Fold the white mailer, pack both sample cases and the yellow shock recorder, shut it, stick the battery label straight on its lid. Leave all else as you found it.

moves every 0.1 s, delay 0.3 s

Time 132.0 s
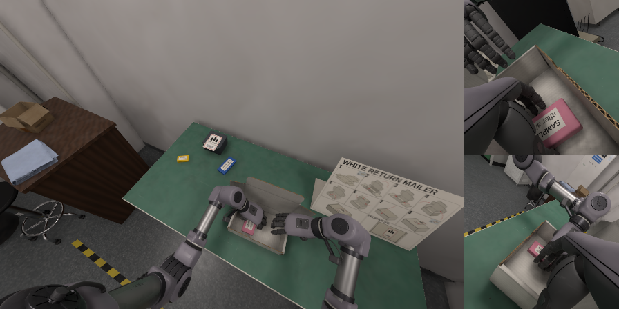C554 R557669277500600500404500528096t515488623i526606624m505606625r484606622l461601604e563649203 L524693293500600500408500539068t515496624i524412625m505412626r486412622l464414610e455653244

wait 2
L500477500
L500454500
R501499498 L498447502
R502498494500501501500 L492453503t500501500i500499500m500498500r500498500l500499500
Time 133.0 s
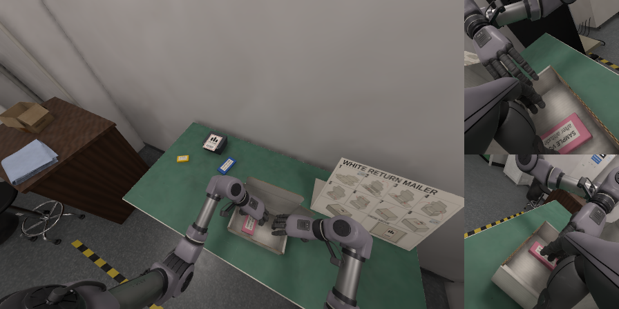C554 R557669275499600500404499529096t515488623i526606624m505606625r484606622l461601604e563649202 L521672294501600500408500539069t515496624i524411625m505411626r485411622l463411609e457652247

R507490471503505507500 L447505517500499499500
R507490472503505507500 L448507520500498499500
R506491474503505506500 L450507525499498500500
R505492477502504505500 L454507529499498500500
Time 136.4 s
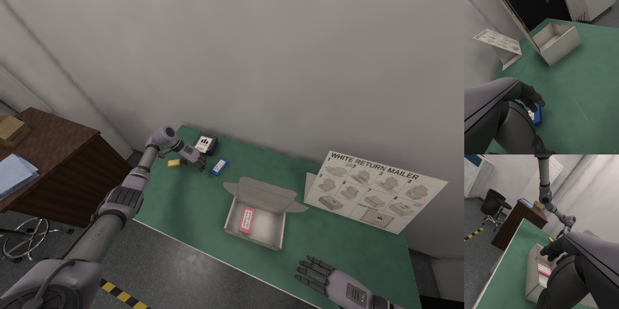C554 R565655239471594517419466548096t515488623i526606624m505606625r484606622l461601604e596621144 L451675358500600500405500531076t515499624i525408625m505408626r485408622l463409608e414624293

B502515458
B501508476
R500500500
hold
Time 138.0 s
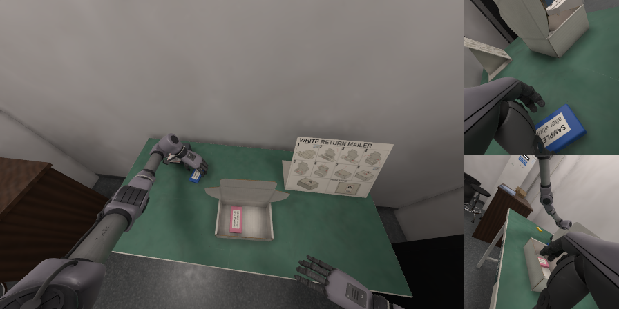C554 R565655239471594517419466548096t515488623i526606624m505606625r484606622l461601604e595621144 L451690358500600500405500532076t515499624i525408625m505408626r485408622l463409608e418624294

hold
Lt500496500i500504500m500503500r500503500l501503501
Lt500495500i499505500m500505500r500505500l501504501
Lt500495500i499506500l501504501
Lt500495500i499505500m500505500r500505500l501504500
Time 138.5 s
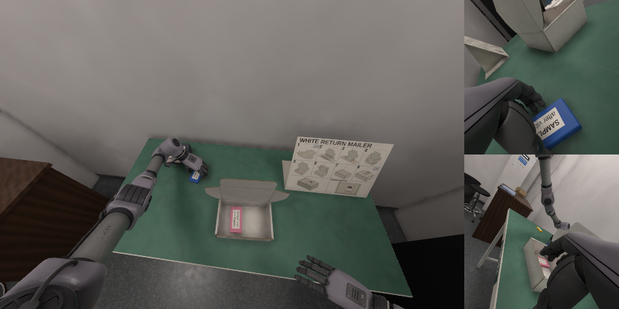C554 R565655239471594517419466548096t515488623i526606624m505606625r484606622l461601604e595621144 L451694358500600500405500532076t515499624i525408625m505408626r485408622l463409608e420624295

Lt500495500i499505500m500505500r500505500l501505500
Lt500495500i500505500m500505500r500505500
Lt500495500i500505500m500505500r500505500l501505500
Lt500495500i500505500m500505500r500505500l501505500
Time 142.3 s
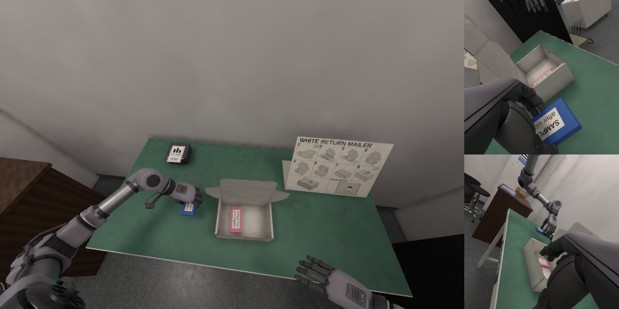C554 R565655239470594517419466548096t515488623i526606624m505606625r484606622l461601604e595621144 L455672306501600500400501508051t515487624i523421625m505421625r486421622l466426609e376623256

L549492488500493500500
L551495494500495500500
L552499500500497500500
L552502504500498500500
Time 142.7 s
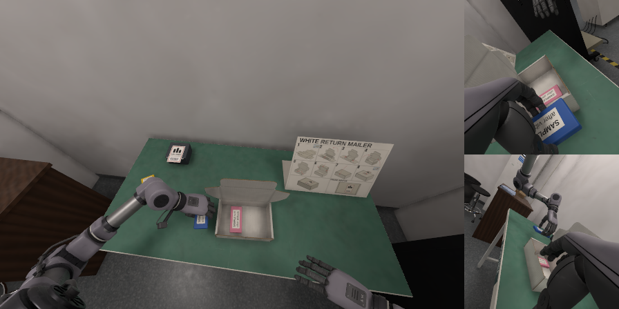C554 R565655239471594517419466548096t515488623i526606624m505606625r484606622l461601604e595621144 L472667293501600500400501496051t515487624i523421625m505421625r486421622l466426609e385634249

L551507506500500500500
L548509507
L529506505500501500500
L511502502t502485498r500503499
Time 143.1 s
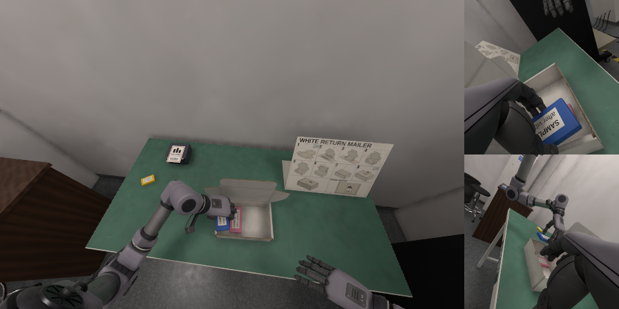C554 R565655239471594517419466548096t515488623i526606624m505606625r484606622l461601604e595621144 L493666292500600500401500490051t515487624i523421625m505421625r486421622l466426609e418652243

hold
L499500499501500500500
L500499500
hold
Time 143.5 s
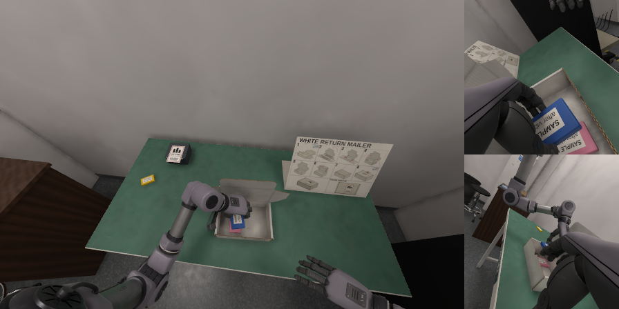C554 R565655239471594517419466548096t515488623i526606624m505606625r484606622l461601604e595621144 L507669294500600499400500491051t515487624i523421625m505421625r486421622l466426609e437655240

hold
hold
L499518500
L499535501500501500500
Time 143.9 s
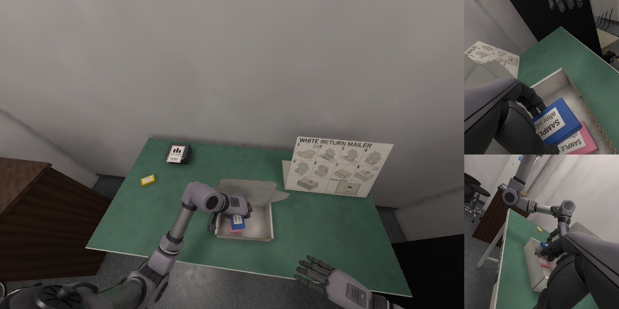C554 R565655239471594517419466548096t515488623i526606624m505606625r484606622l461601604e595621144 L507669294500600500400500491051t516487624i523421625m505421625r486421621l466426609e437655240

L499541500
L500537500
L500527500
L500519500t500485498r500502500
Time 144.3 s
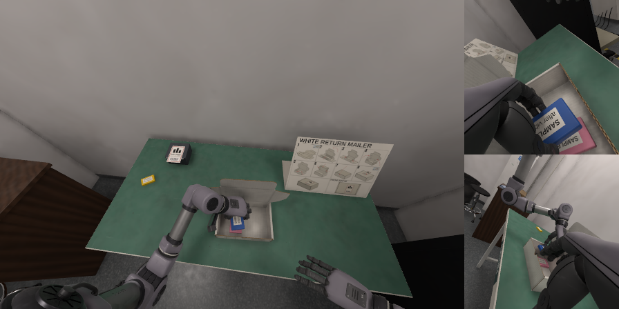C554 R565655239471594517419466548096t515488623i526606624m505606625r484606622l461601604e595621144 L507676295500600500400500491051t516487624i523421625m505421625r486421621l466426609e436655238

L500510500
L500504500t500488499i500506500m500503500r500501500
Lt500496500i500502500m500501500r500501500
Lt501500500i500499500m500499500r500500499
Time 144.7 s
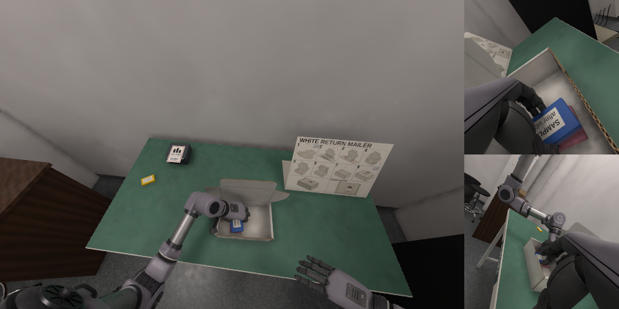C554 R565655239471594517419466548096t515488623i526606624m505606625r484606622l461601604e595621144 L506689295500600500400500492051t516487624i523421625m505421625r486421621l466426609e435655234

Lt500501500r500499500l500499500
Li500499500m500499500l500498500
Lt500501500i500499500m500499500r500499500
Lt500503500i500497500m500497500r500497500l499496500
Lt500507500i501494500m500493500r499493500l499494500
Lt500506500i501493500m500493500r499493500l498488500
Lt500503500l499493501
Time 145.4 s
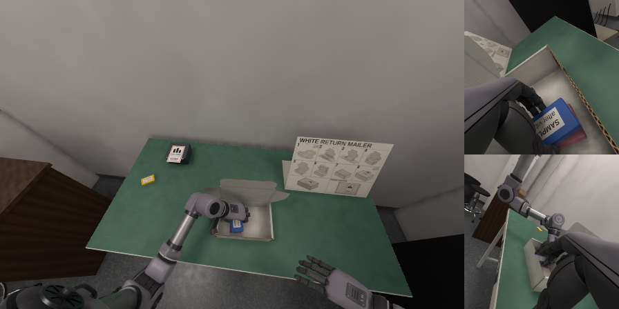C554 R565655239471594517419466548096t515488623i526606624m505606625r484606622l461601604e595621144 L506690295500600500400500492056t515489624i524419626m505419625r486419621l466424609e435655234

Li500498500
Lr500499500l500498500
hold
hold
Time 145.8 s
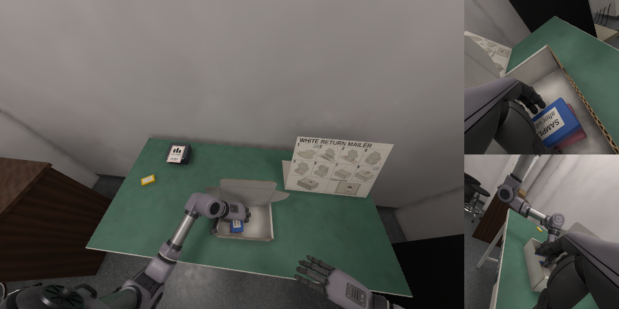C554 R565655239471594517419466548096t515488623i526606624m505606625r484606622l461601604e595621144 L506690295500600500400500492068t515495624i524412626m505412625r486412621l464413610e435655234

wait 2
L500477500
L499455500t500502500i500498500m500498500r500498500l499497499
L494450499t500505500i500495500m500495500r500495500l499494498
L486458495t500508500i501492500m500492500r499491500l498493498
L472470491499498500500t500509500i501491500m500491500r499491500l498493497
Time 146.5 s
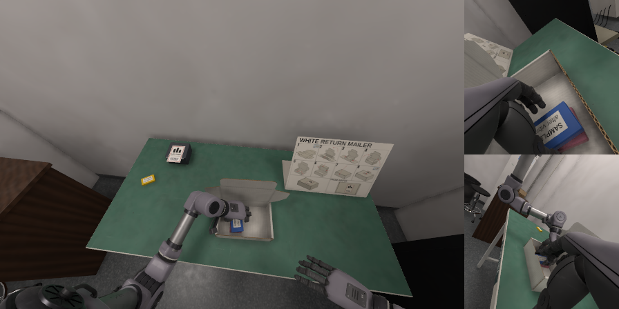C554 R565655239471594517419466548096t515488623i526606624m505606625r484606622l461601604e595621144 L506683294500600500400500492068t515495624i524412626m505412625r486412621l464413610e435655235

L459483490500497499500l499494497
L450494492500497499500
L447501496499497499500
L445505502499496499500
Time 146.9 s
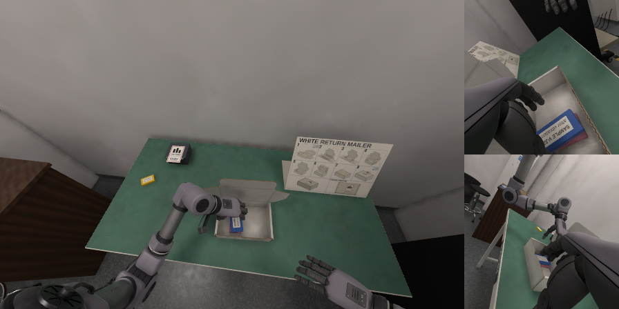C554 R565655239471594517419466548096t515488623i526606624m505606625r484606622l461601604e595621144 L498667292501600501401501490087t515504624i525402626m505403626r485402622l462408608e428654240

L446507507499496500500
L447509511499497500500
L448511516499497499500
L449513520499496499500
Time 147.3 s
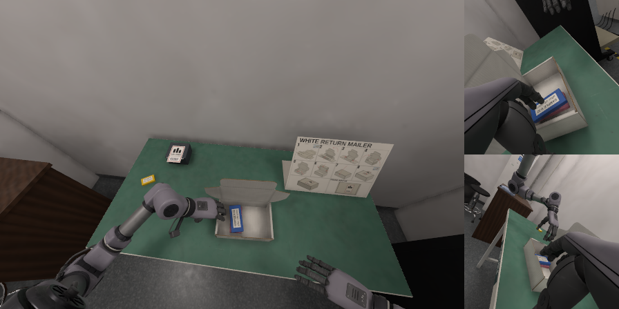C554 R565655239470594517419466548096t515488623i526606624m505606625r484606622l461601604e595621144 L476668291502600500401502485090t515506624i525401626m505401625r485401622l462407607e392641245

L450513522499496500500
L452513525499496500500
L453513528499496500500
L455513529500496500500
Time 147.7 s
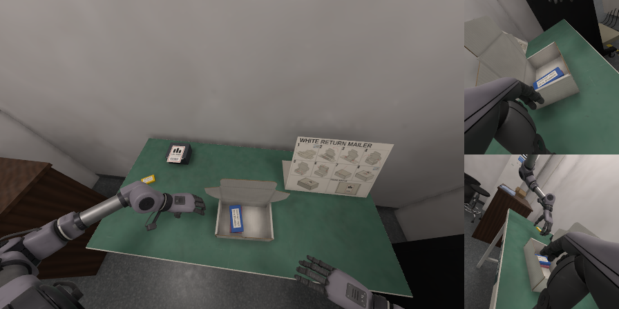C554 R565655239470594517419466548096t515488623i526606624m505606625r484606622l461601604e596621144 L454672298503600498402503480090t515506624i525401626m505401625r485401622l462406607e366612252

L456513530500496501500
L456512531500496501500
L457510531500496500500
L458509532500496500500
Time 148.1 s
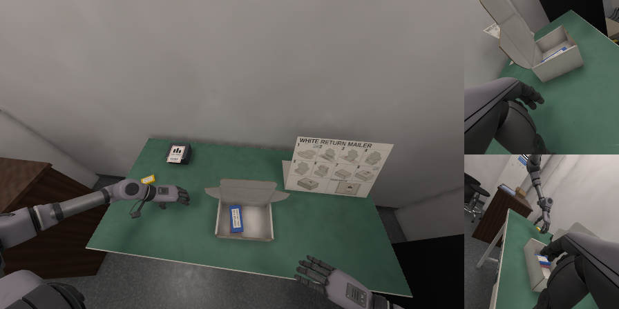C554 R565655239470594517419466548096t515488623i526606624m505606625r484606622l461601604e595621144 L434678310503600497403502474090t515506624i525401626m505401625r485401622l462406607e360593258

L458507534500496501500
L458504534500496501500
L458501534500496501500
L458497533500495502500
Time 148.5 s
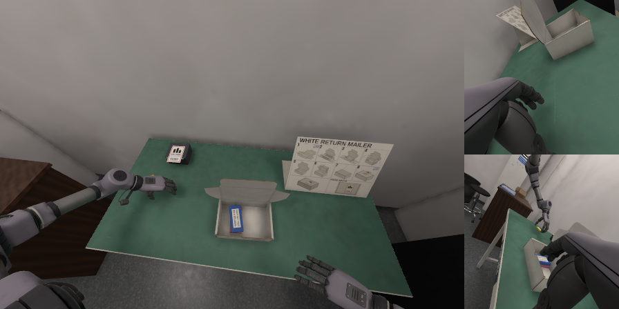C554 R565655239471594517419466548096t515488623i526606624m505606625r484606622l461601604e595621144 L415682324503600497405502468090t515506624i525401626m505401625r485401622l462406607e361596257

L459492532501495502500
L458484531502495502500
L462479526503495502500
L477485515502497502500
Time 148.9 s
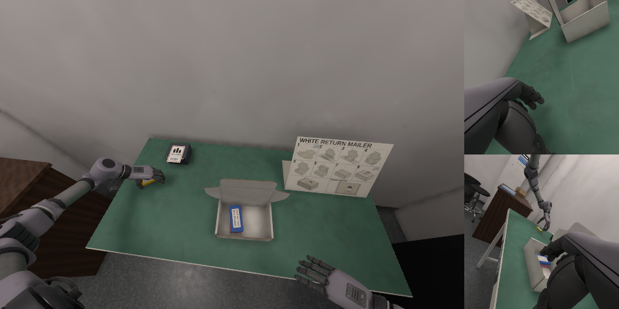C554 R565655239471594517419466548096t515488623i526606624m505606625r484606622l461601604e595621144 L397682338502600497407501462090t515506624i525401626m505401625r485401622l462406607e365605260

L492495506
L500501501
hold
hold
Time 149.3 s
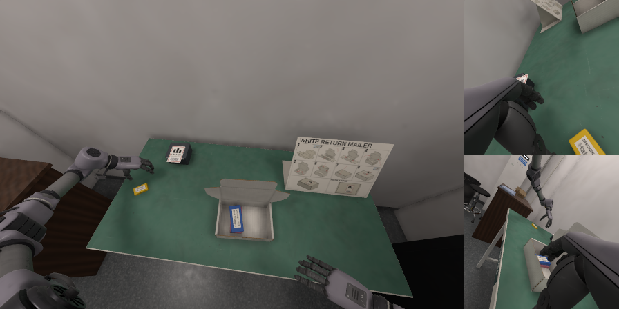C554 R565655239470594517419466548096t515488623i526606624m505606625r484606622l461601604e596621144 L384675347500600500410500457090t515506624i525401626m505401625r485401622l462406607e367604265

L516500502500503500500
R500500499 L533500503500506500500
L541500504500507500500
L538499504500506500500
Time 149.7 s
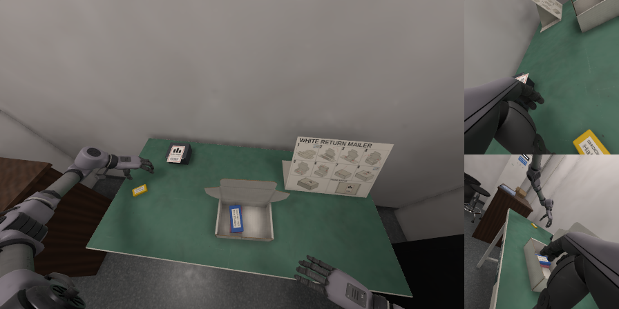C554 R565655239471594517419466548096t515488623i526606624m505606625r484606622l461601604e595621144 L385675347500600500409500458090t515506624i525401626m505401625r485401622l462406607e367604265

R500500499 L523499503500504500500
L509500501
hold
hold
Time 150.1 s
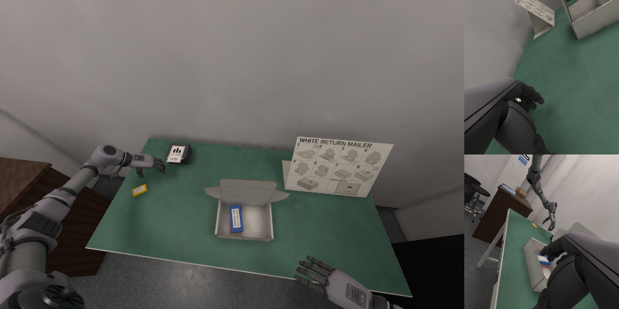C554 R565655239471594517419466548096t515488623i526606624m505606625r484606622l461601604e596621144 L400675349500600500406500466090t515506624i525401626m505401625r485401622l462406607e371609267

B500500501
B500499511
B499499528
B498498544
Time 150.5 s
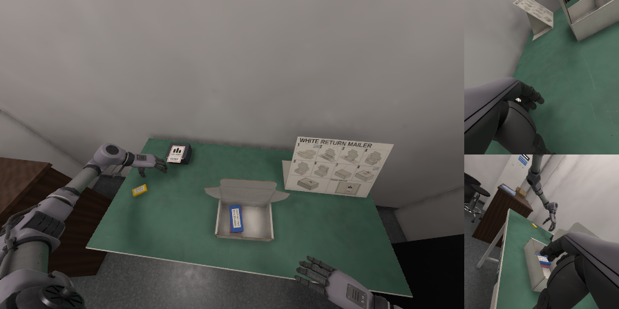C554 R565655239471594517419466548096t515488623i526606624m505606625r484606622l461601604e596621144 L401675349500600500406500467090t515506624i525401626m505401625r485401622l462406607e372610268

B498498551
B498498546
B498499533
hold
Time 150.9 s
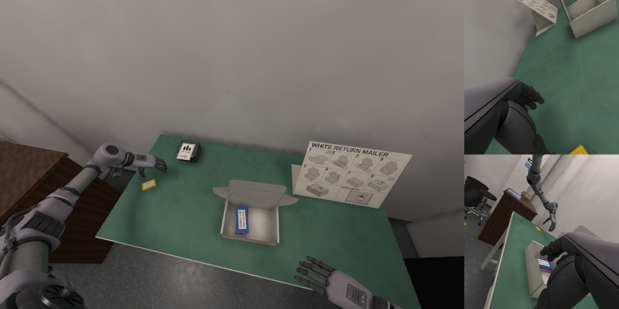C554 R565655239471594517419466548096t515488623i526606624m505606625r484606622l461601604e595621142 L401675349500600500406500467090t515506624i525401626m505401625r485401622l462406607e373610270

hold
hold
hold
hold
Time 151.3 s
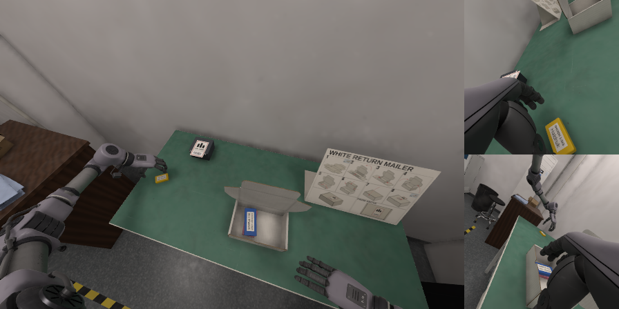C554 R565655239471594517419466548096t515488623i526606624m505606625r484606622l461601604e596621144 L401675349500600500406500467090t515506624i525401626m505401625r485401622l462406607e372610268

hold
L502516500500499500500
L503531500500497500500
L504535500500497500500
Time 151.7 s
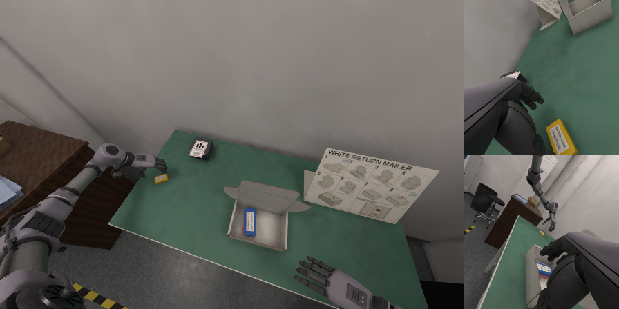C554 R565655239471594517419466548096t515488623i526606624m505606625r484606622l461601604e596621144 L401675349500600500406500467090t515506624i525401626m505401625r485401622l462406607e372610268

L502530500
L500525500
L500520500
L500512500
